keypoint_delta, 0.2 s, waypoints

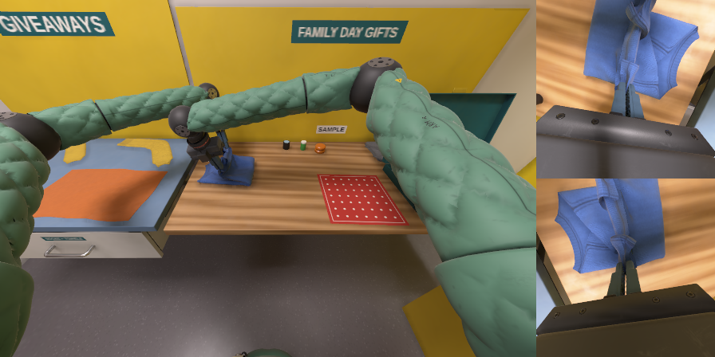R -186 407 548, 24 94 25, 97 -24 -3, 5. L -187 406 694, 24 94 -25, -97 24 -3, 4. Base. Head 0 40. Camera 501, 0 65 76, 100 0 0

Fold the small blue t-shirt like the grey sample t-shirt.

R479520499511497502502498502 L479520502511497499502498499 B500500500
